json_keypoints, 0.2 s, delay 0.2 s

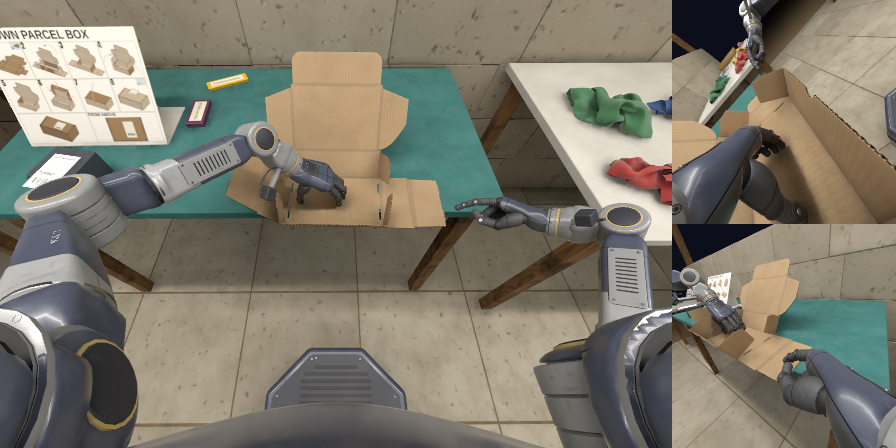R 419 -322 828, -17 68 -71, 94 32 9, 0, tips 33 78 95, 28 110 121, 5 40 64, -10 38 59, -22 37 55. L 529 41 796, 11 -1 -99, 2 100 -1, 86, tips 15 5 124, 21 -96 125, 4 -96 125, -12 -98 122, -28 -97 106. Base. Head 0 58. Camera 99 -1 1368, 53 0 -85, 0 -100 0
{"right": {"points": [439.2, -404.3, 912.7, 409.9, -325.4, 826.6, 428.7, -319.0, 828.5], "thumb": [32.8, 78.4, 94.5], "index": [28.5, 110.3, 121.1], "middle": [5.2, 40.0, 64.1], "ring": [-9.6, 38.1, 59.0], "little": [-21.7, 37.4, 54.9]}, "left": {"points": [516.1, 43.0, 915.6, 530.1, 94.1, 795.6, 527.5, -11.5, 796.9], "thumb": [14.6, 4.5, 124.3], "index": [20.9, -96.1, 125.2], "middle": [4.3, -96.1, 125.1], "ring": [-12.1, -97.7, 121.7], "little": [-28.1, -97.0, 106.2]}, "base": [0.0, 0.0, 0.000], "head": [0.000, 1.011]}

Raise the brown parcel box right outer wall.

{"right": {"points": [437.3, -421.9, 868.1, 407.8, -343.0, 782.1, 426.7, -336.6, 783.9], "thumb": [32.8, 78.3, 94.6], "index": [28.9, 110.2, 121.1], "middle": [5.2, 39.7, 63.8], "ring": [-9.5, 37.2, 59.6], "little": [-21.4, 37.3, 55.3]}, "left": {"points": [516.2, 43.5, 904.2, 530.2, 94.6, 784.8, 527.4, -8.5, 784.9], "thumb": [14.6, 2.3, 124.7], "index": [21.5, -96.1, 125.4], "middle": [4.3, -96.3, 125.1], "ring": [-12.2, -97.5, 121.7], "little": [-28.2, -97.7, 106.2]}, "head": [-0.002, 1.010]}
